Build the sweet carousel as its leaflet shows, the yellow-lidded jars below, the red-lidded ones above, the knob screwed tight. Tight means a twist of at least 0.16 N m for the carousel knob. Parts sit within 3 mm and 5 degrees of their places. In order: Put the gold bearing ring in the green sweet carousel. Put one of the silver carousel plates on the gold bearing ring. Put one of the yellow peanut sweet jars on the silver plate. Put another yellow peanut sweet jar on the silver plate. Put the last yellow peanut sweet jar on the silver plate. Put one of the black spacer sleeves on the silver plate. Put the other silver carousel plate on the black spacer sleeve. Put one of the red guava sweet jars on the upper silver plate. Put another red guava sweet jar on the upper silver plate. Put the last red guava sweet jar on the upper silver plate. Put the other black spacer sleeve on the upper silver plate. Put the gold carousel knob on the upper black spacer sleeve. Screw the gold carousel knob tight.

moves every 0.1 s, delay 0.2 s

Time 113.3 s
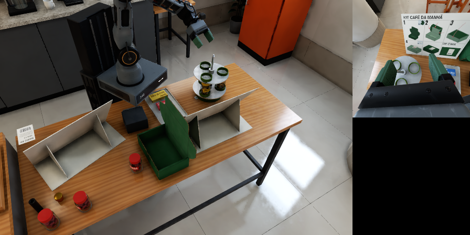C547 R540671537551561439423500436076e444604537

R470507462506539502500
R470507462506539501500
R470508463506538500500
R471507464505538498500
R471507464505539498500
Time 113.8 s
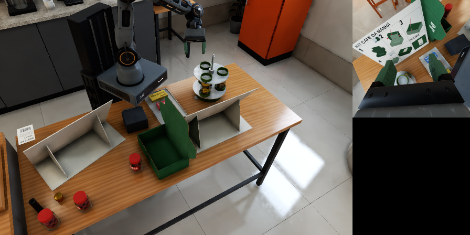C547 R524673516498571430400499502076e448604536

R471507465505538497500
R472507465505538496500
R473507466504538495500
R474507466503538495500
R475507467503537495500
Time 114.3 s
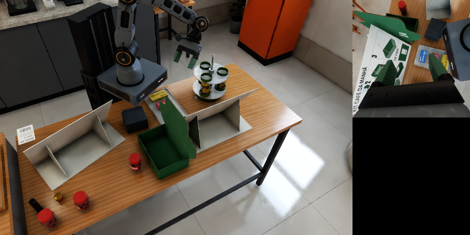C547 R510677498462579452422500562076e451605531

R475507467502537494500
R476507467500537493500
R477507467499537493500
R478506467499536494500
R478507466498536494500
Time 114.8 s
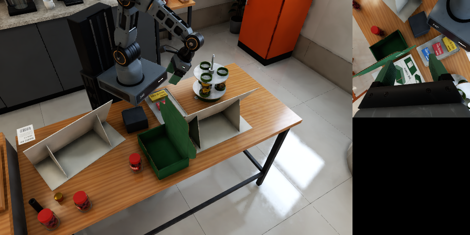C547 R495681478451587495490500600076e453606523

R478507466497537494500
R478507466496537494500
R479506465495536494500
R480506464494536495500
R479507464494536496500
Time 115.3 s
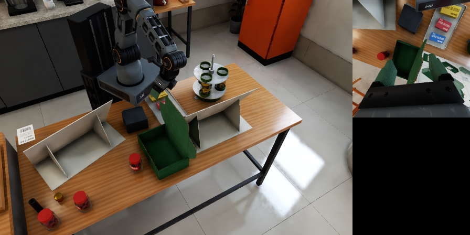C547 R482685459469593522559500581076e452608512

R479507463493536497500
R479506463493536498500
R479507463493536499500
R478508463492537500500
R479513464492537501500
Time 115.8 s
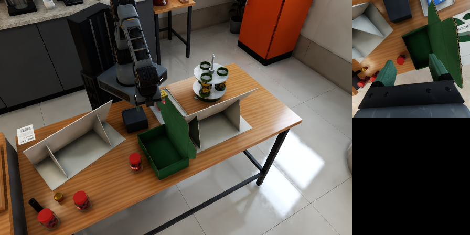C547 R471689438494597524597500523076e448611501

R480520466492536502500
R483531470493535503500
R485542474493535504500
R488552481494532504500
R493558488495526504500
